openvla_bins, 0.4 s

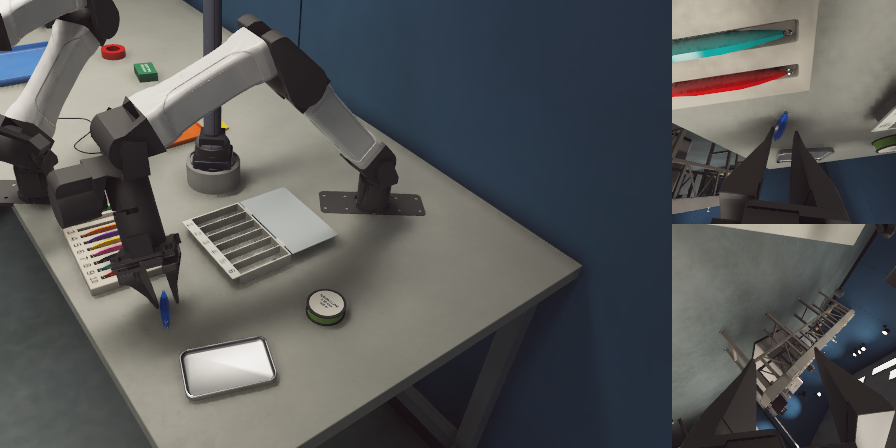R -501 -24 803, 7 95 -31, 81 -24 -54, 75. L -247 108 869, 22 95 21, 95 -25 17, 26. Camera 1456, 10 -79 -61

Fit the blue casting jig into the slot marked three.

128 128 128 128 128 128 255 128 129 128 128 128 128 68
